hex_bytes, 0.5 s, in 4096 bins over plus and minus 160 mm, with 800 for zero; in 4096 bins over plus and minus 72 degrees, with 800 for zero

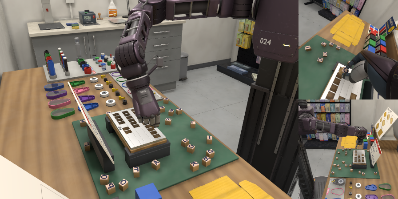R 13 369 572, 11 93 36, 34 30 -89, 4, tips 13 27 104, 13 51 105, 6 38 53, -9 36 47, -18 35 43. Base. Camera 491, 0 46 89, 100 0 0

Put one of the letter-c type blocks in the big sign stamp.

8047CF8677E67E6762FFF800800800800800800800800800800800800800800800800800800
